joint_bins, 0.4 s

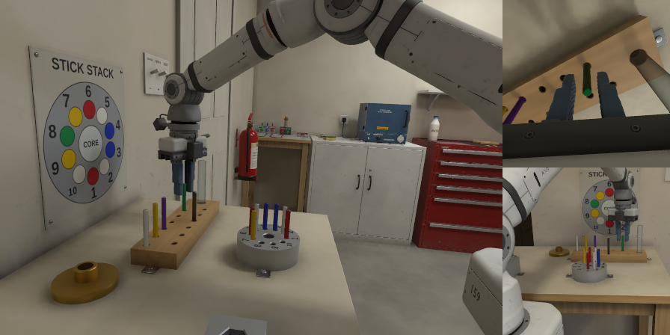R joints 16 53 63 0 63 1, 725 -188 85, 0 0 -100, -29 -96 0, 24. Torso joints 502. Camera 397 442 283, 25 -95 -20, -96 -26 5

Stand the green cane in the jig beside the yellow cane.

128 128 128 128 128 128 0 128
